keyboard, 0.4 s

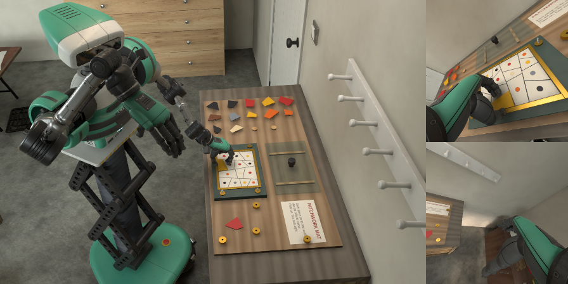R -152 680 784, 0 100 0, 88 0 -47, 96, tips 15 -12 123, 21 106 124, 4 106 125, -13 107 122, -28 104 102. L -7 1268 1309, -1 100 1, -96 -1 -28, 34, tips 15 -22 124, 24 -72 125, 6 -71 125, -10 -40 66, -22 -39 59. Base. Camera 1319, -2 66 75, 100 4 0

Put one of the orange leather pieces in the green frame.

L> r4 z5 thumb 0 4 0 index -1 -4 0 middle 0 -4 0
